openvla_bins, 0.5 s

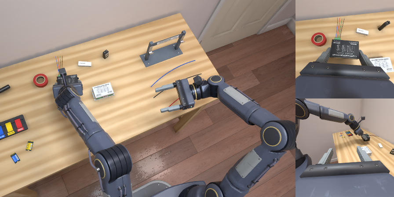R 51 5 1053, -97 24 -2, -22 -90 38, 78. L -347 -62 1172, -27 -30 92, 96 -13 24, 86. Camera 1956, 17 -38 -91

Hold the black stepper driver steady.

49 141 134 154 145 88 129 140 185 98 117 154 188 176
